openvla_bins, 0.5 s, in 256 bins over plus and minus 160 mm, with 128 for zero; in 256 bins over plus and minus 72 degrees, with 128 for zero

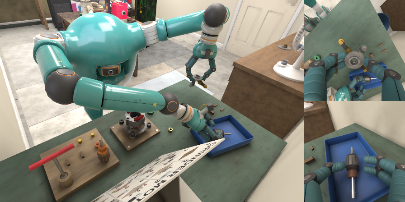R 240 110 634, 81 43 40, 3 65 -76, 35, tips 0 -27 129, 12 25 131, -12 26 130. L 191 -102 709, -7 76 64, 100 8 2, 35, tips 0 26 146, 12 -25 146, -12 -26 147. Base. Camera 526, 7 -76 -65

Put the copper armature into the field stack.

121 101 104 128 125 133 72 128 128 128 128 128 128 128 128 128 128 128 128 128 128 128 41 128 128 128 128 128 128 128 128 128 128 128 128
